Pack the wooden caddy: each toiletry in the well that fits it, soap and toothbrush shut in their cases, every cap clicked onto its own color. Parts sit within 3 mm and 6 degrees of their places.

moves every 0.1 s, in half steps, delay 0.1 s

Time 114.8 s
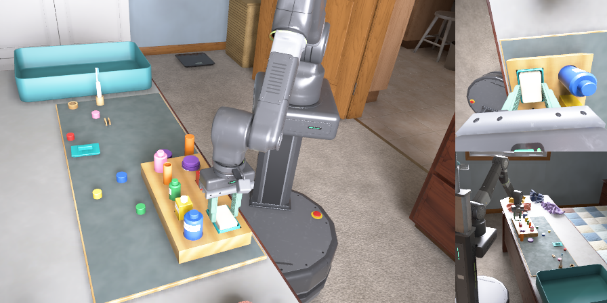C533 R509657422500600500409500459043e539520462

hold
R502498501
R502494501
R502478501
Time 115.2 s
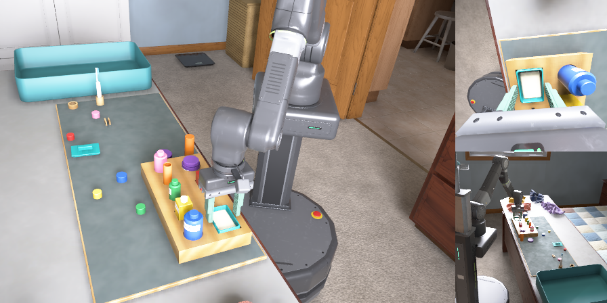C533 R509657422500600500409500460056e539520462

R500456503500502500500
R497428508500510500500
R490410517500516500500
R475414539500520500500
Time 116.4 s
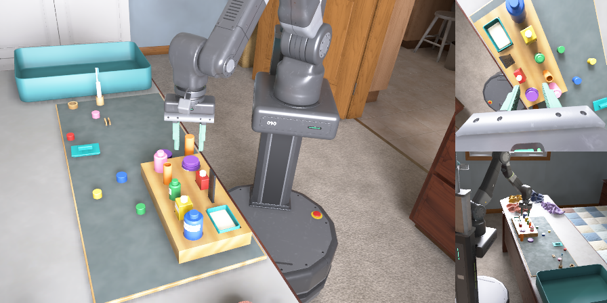C533 R483632458500600499400500502042e528500492

R439494586502526501495
R439496586500528500500
R439496586500528500495
R439494586502528501500
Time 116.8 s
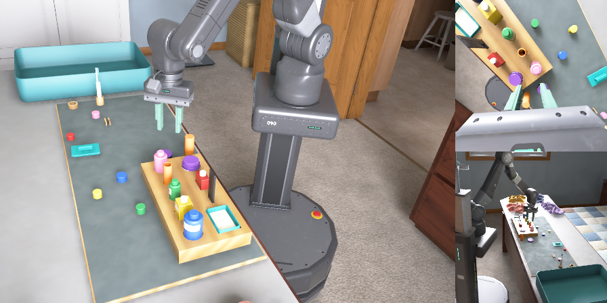C533 R469631476501600499403501522032e520499501

R439494586502528501495
R439496586502528501500
R439496586502528501497
R441496586500528500500
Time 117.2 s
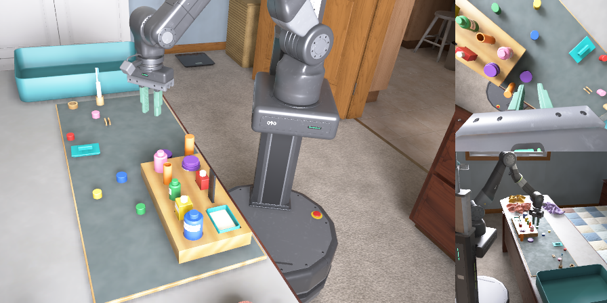C533 R455630495500600500410500543024e512500510

R440496585500526500500
R439496586502526501500
R439496586502528501500
R440496585502528501500
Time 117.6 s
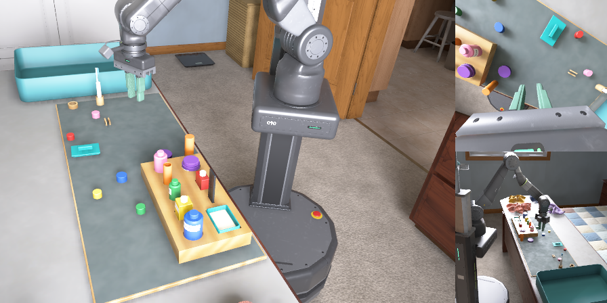C533 R442630514501600500420501561024e503502520

R438494584502526501500
R440494585500526500500
R439496586500526500500
R439496586502524501500
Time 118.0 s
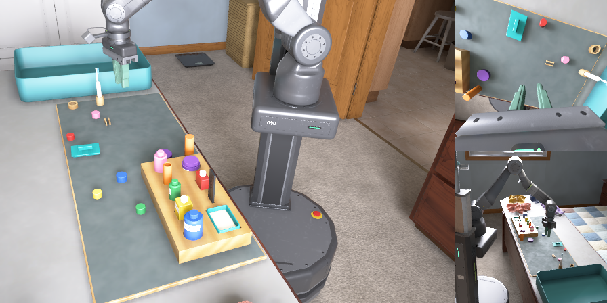C533 R428629533501600499434501575024e495507529

R440496585502524501500
R440496585500524500500
R438496584499522502500
R438496584500520503500
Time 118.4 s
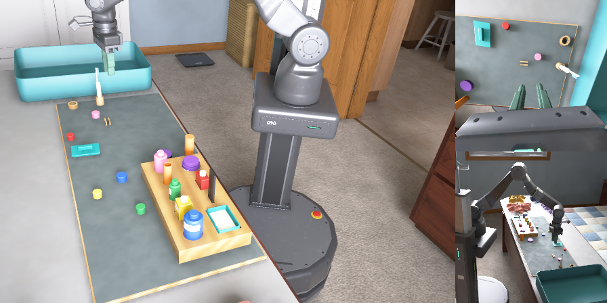C533 R414628552501600499449501586024e487514539

R442498582502520501500
R450502570502514501500
R462504554502508501500
R476506534
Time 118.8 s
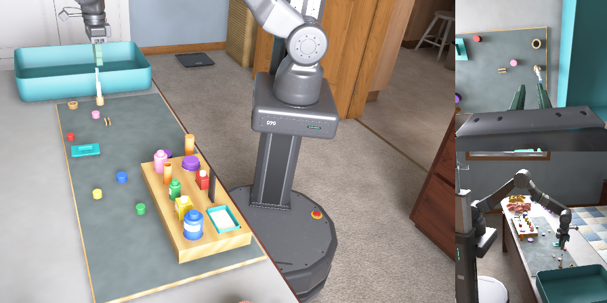C533 R402629567500600500458500591024e479522547

R487508518500502500500
R494508508
R498504503
hold
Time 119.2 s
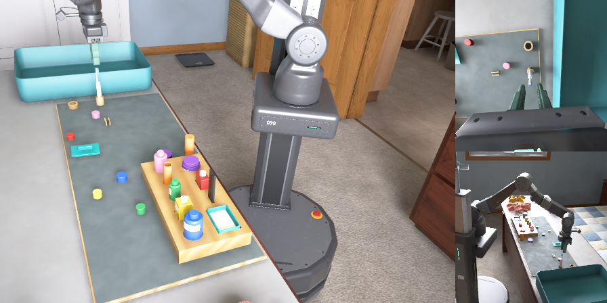C533 R400631570500600499459501591024e477525548

hold
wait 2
R502500497
R503500495
hold
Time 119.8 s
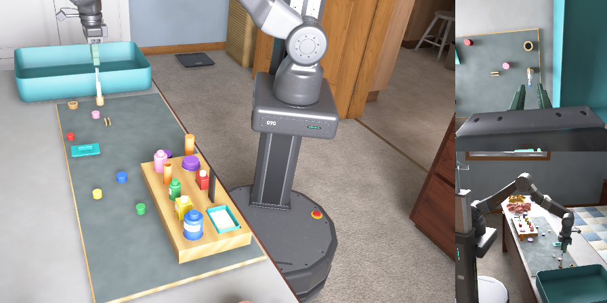C533 R400631570500600500459500591024e477525548

hold
R501498498
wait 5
R503512500500506500500
R504530498500514500500
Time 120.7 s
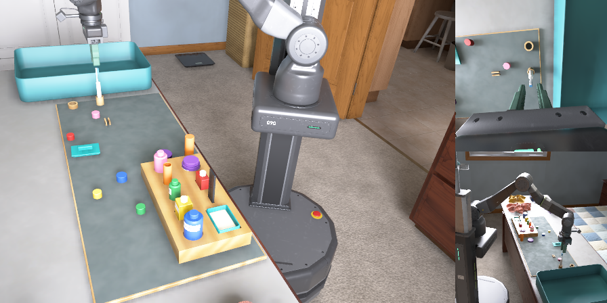C533 R400631570500600500459500591024e477525548

R504552498500514500500
R501560498502510501500
R501554498502506501500
R503538500
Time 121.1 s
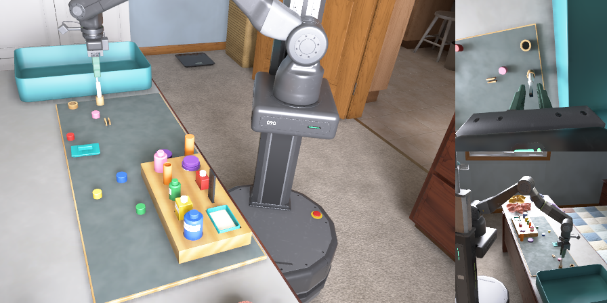C533 R400644570500600500468500595024e473531548

R503520500
hold
hold
R501496498500500500476
hold
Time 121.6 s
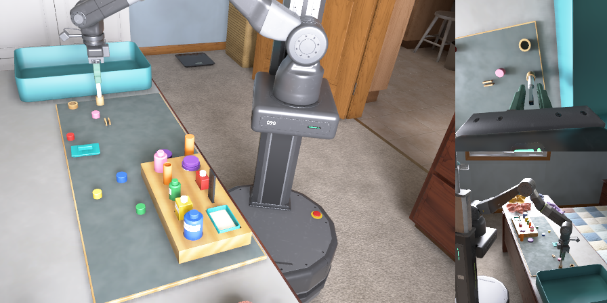C533 R401646570500600500468500595024e472532548

hold
hold
hold
hold
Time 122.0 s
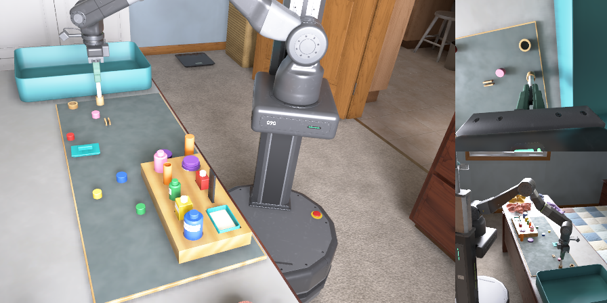C533 R400646570500600500468500595006e472532548

R503474500
R506450495
R520440472
R535446447
R552456424498498499500
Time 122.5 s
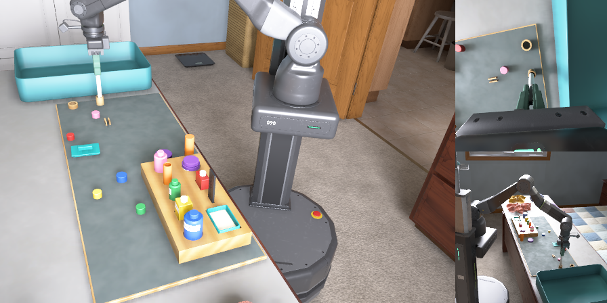C533 R403637566500600500468499595006e479523545

R557472416498498499500
R561482411498496499500
R561484411
R561482411500498500500
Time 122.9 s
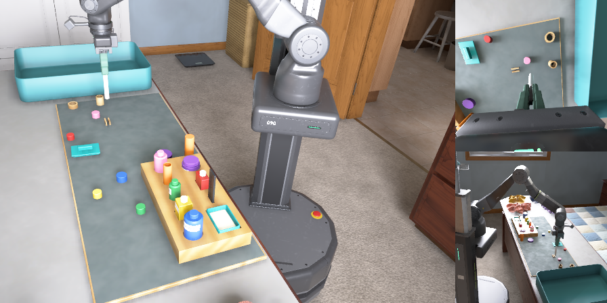C533 R415631548500600500466500594006e488512535

R560482412499496502500
R558482411498496503500
R560482412498498503500
R561484411498498503500
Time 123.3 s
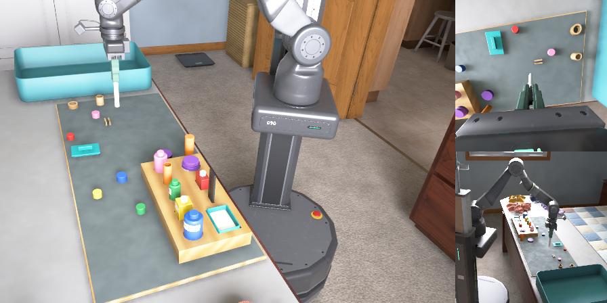C533 R428627528498600499464500593006e499504526

R558484411497496505500
R558482411497496505500
R560482412497498505500
R560482412497498505500
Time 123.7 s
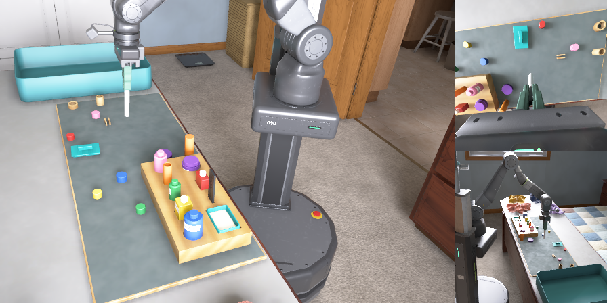C533 R441624509494600497462500593006e510498518

R560484412497496505500
R560484412497496505500
R558482411497496505500
R560482412498498506500
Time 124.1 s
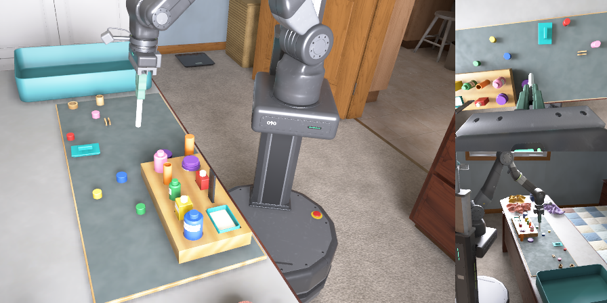C533 R454620489490599495460500592006e521494512

R560482412498498506500
R559484414498496503500
R559486414496496502500
R559492414
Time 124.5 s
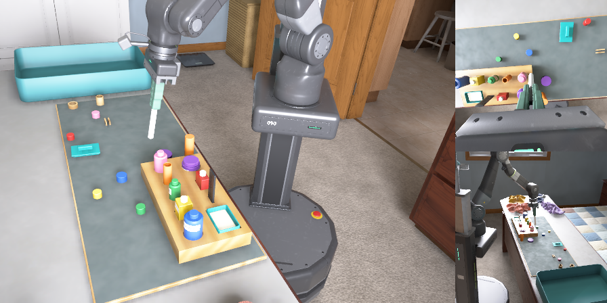C533 R467617470487599494458500591006e531493506

R556502422499498502500
R539518445
R521526471
R510518490
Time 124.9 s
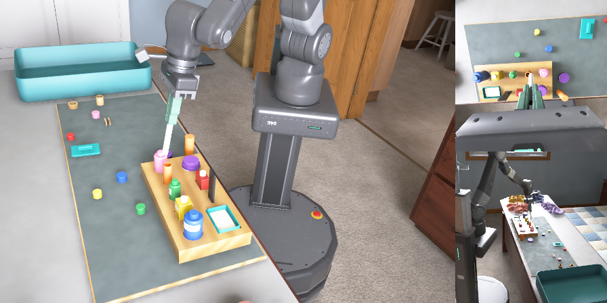C533 R476619455486599493457500590006e534494499

hold
hold
R500498503
hold
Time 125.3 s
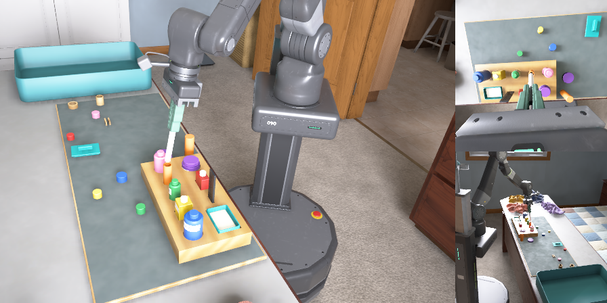C533 R477621454486599493457500590006e534495499

hold
R500498503
hold
R500498503
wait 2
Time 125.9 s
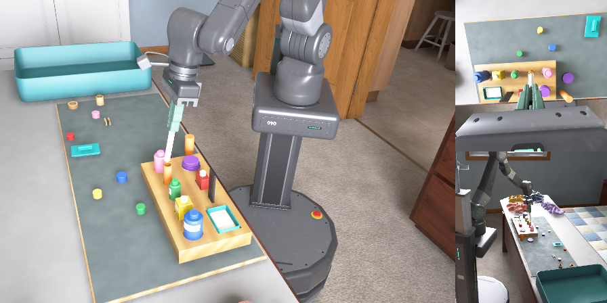C533 R477621455486599493457500590006e533495499

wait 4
R502506501
R503512500
R503512500
R503508502
R505504503
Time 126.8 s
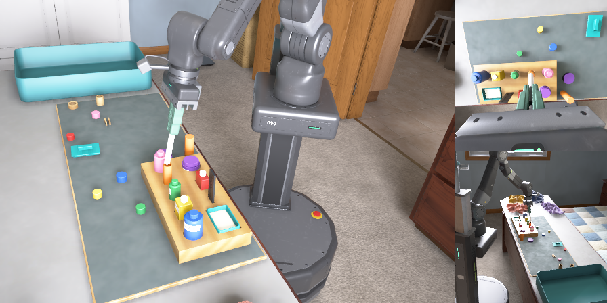C533 R477623454486599493457500590006e533496497

R505502503501500498500
R498500499504500491500
R491500496508500486500
R487502494508500481500
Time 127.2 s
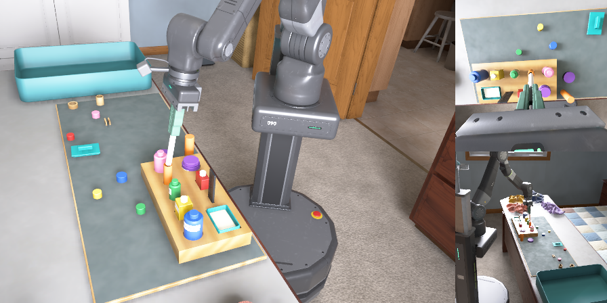C533 R477624454490599495457500590006e530497496

R487506494507500483500
R492520497505500489500
R499536502
R502546501
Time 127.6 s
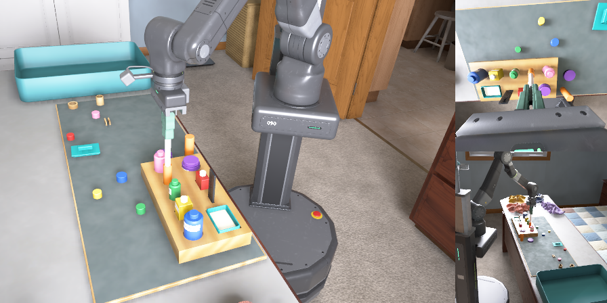C533 R474627453501600500457500590006e525502491

R503550502
R503550502
R502548501
R502540501
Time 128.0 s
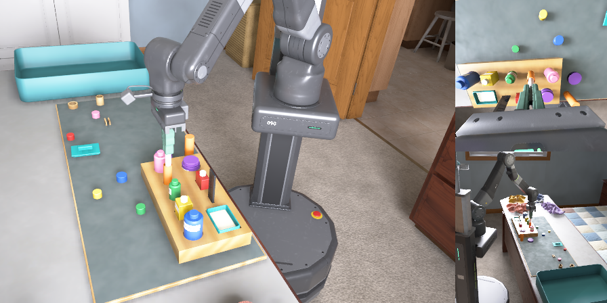C533 R474638453501600500457500590006e520508486

R502528501
R502512501
R503502502
hold
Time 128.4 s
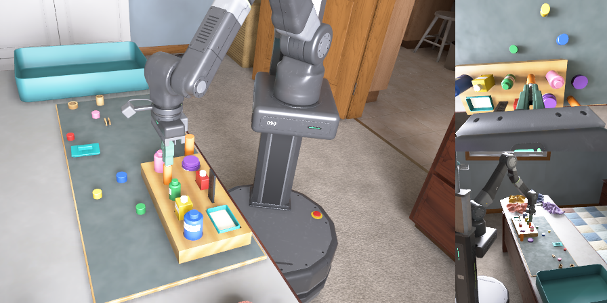C533 R474644453500600500457500590006e519510484

hold
R503500502500500500514
hold
hold
hold
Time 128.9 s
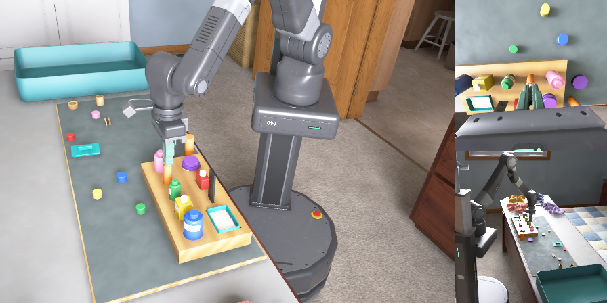C533 R474644453500600500457500590012e519510484

hold
hold
R500486503
R502466501
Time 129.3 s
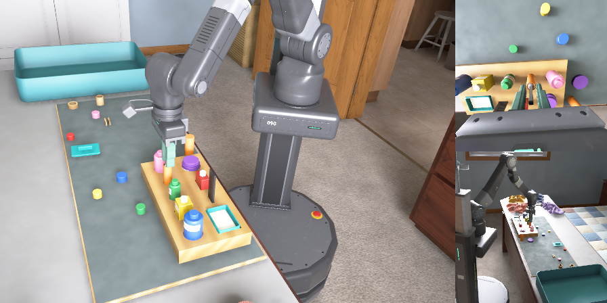C533 R474643453500600500457500590020e519509484

R498440503
R489416509
R468428524500502500500
R438470542
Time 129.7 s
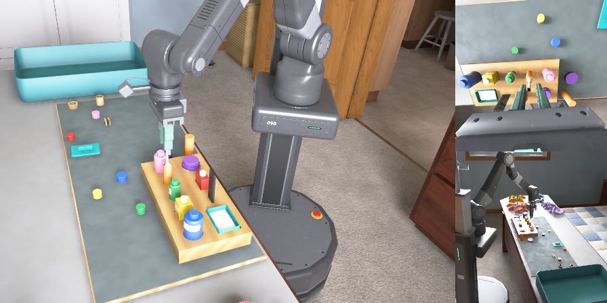C533 R471628456500600500457500590020e523502492

R419510552500504500503
R413530556
R418540557499504502506
R419542555
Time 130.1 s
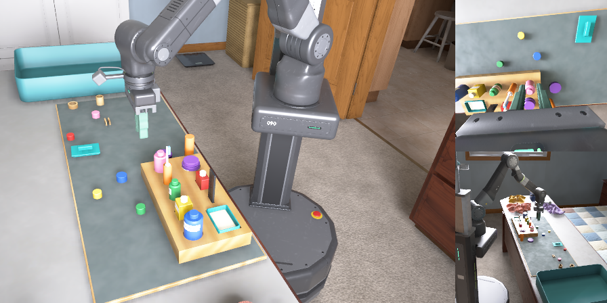C533 R452634467500600499460501592026e510508495

R419542555502504501500
R419542555502504501500
R417542554500504500500
R417542554499504502500
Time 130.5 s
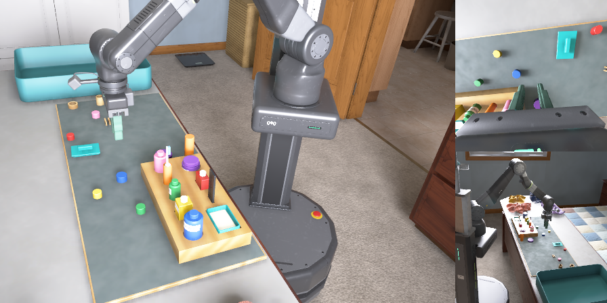C533 R434643479501600500462500593026e495518499

R419542555500504503503
R419542555502504501500
R426540548500504500500
R439538540
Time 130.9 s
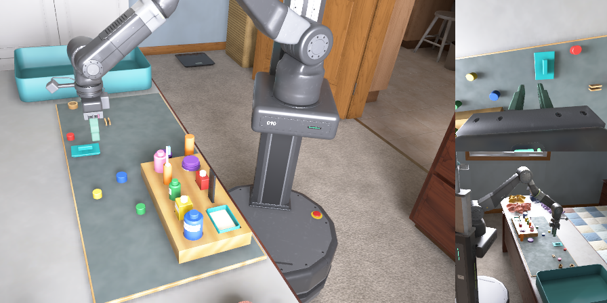C533 R416653490501600500465500594029e482530503

R459530530
R477520518
R490512507
R496508502
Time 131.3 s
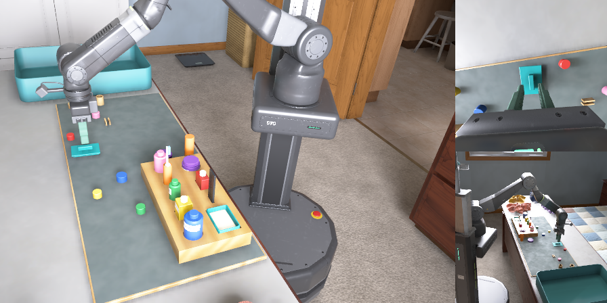C533 R409658495501600500465500594029e477537505

hold
R502500501
hold
hold
R502514501500502500500
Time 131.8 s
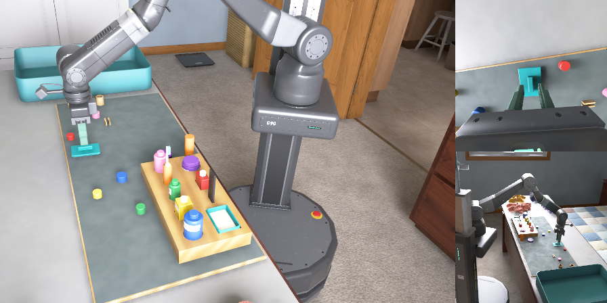C533 R409659495500600500465500594029e477537505

R502528501
R502530501500502500500
R502522501
R502512501
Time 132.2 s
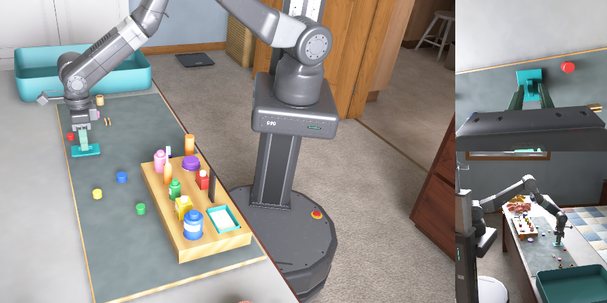C533 R409665495501600500467500594029e475541505

hold
hold
R503498500499500502471
hold
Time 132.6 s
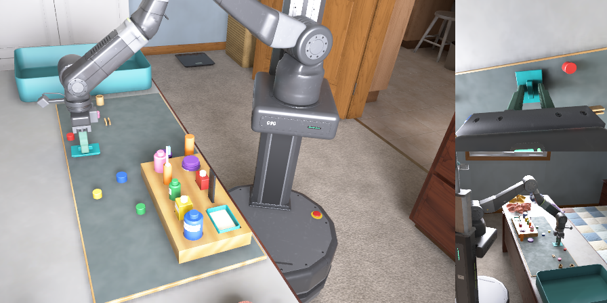C533 R409666495500600500467500594029e475541505

R502498501500500500500
hold
hold
hold
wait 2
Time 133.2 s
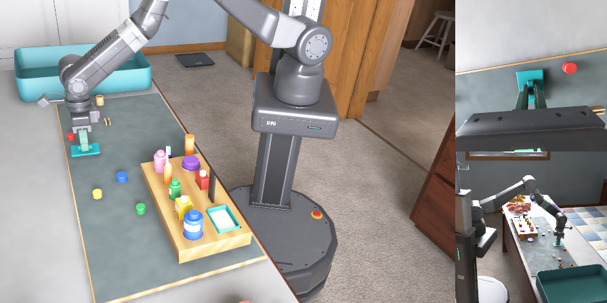C533 R409666495500600499467501594011e475541505

R502474501500498500500
R503446500500494500500
R511418495500486500500
R522406486500478500500
R540408472500474500500
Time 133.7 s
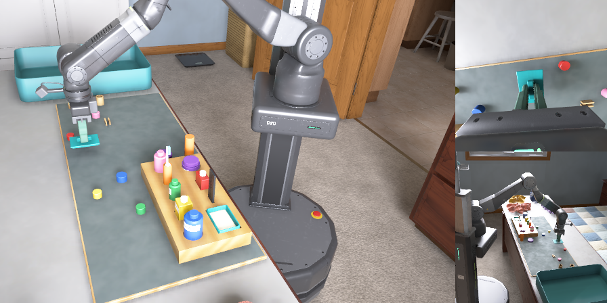C533 R411653494500600499460501591011e481530506

R559422461500472500500
R573444449500472500500
R582460443500470500500
R586470438500470500500
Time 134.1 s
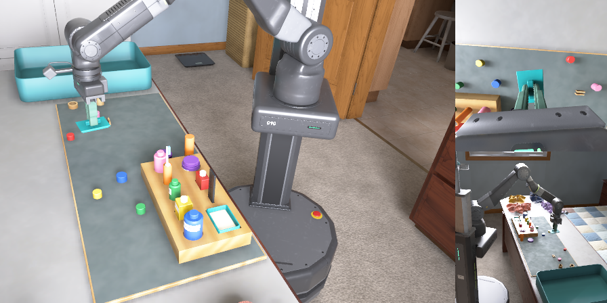C533 R424638485500600499441500581011e494517502

R587472439500470500500
R587472439500468500500
R587472439498466499500
R586472441497466500500
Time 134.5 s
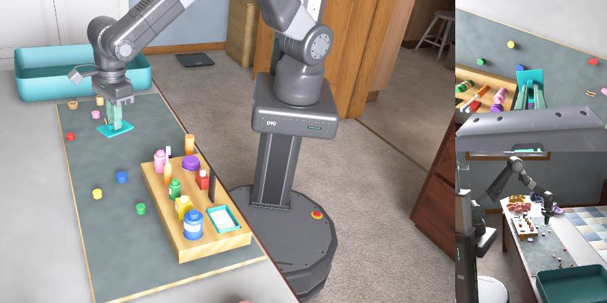C533 R443632471499600500424500564011e507509497

R584472440497468500500
R586472438499468502500
R587472439499466502500
R587472439499466502500
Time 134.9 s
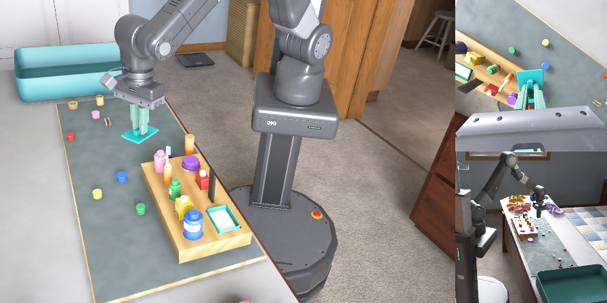C533 R461626457498600498410499543011e521502494

R586474441497466500500
R586472441497466500500
R586472441499466502500
R587472439499466502500
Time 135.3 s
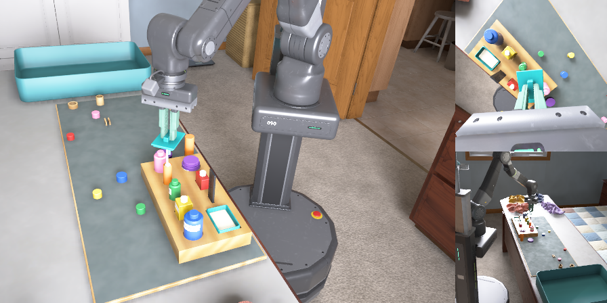C533 R480620444498600497402498518011e533498492

R587474439498468503500
R587478439498470503500
R584492440499468502500
R573526449499468502500
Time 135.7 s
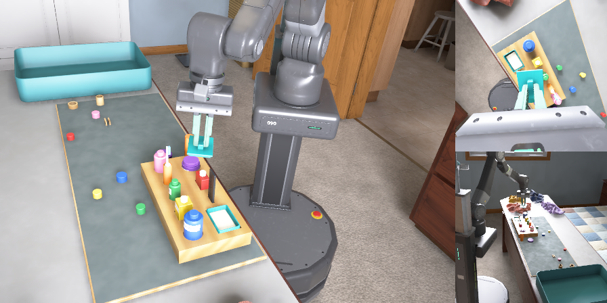C533 R499616430496600495400496494011e544497489

R558562460499472502500
R533588477499474502500
R513600492499474502500
R502604501499474502500
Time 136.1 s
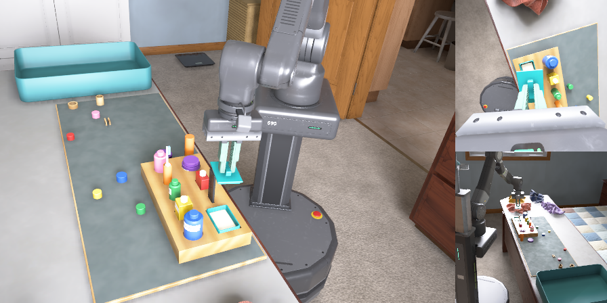C533 R509631422496600495404495472011e544505477

R500598503499478502500
R500576503499488502500
R500552503
R500524503
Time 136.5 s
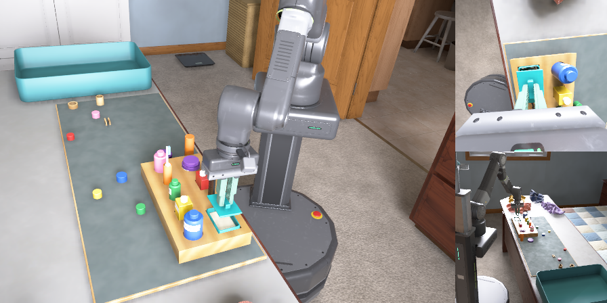C533 R509650423496600494409494460011e541515467

hold
hold
R502498501
hold
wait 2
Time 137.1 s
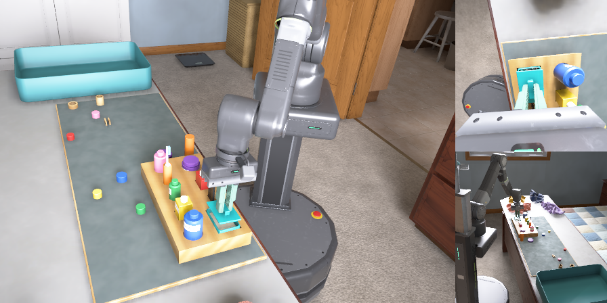C533 R509652423496600494408493460011e541515466

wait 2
R500504500500498500500
R500510497
R500512497
R500508500
R501504506
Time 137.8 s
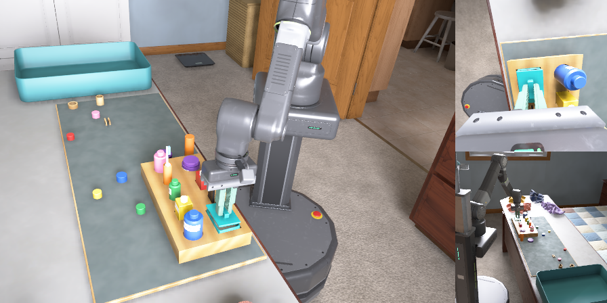C533 R509654422496600494409494459011e541517465

R504500508501500498500
R504500505504500498500
R502504501506500495500
R500506500509500494500
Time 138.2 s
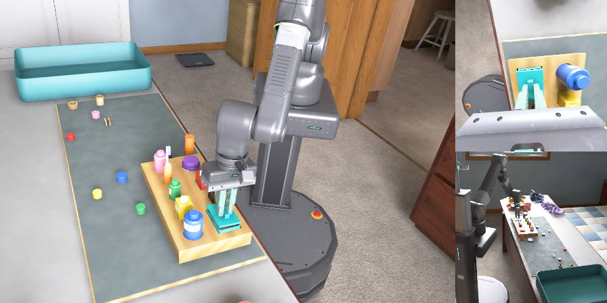C533 R510655423497600496409496459011e540518464

R500504500508500496500
R500508500504500498500
R500514500
R500518500
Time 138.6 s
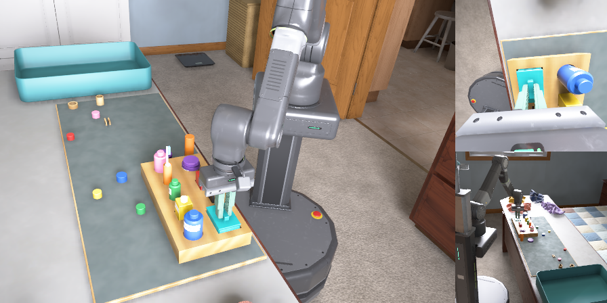C533 R509656422501600500409501459011e539520463

R500524500
R500524500
hold
R500512500
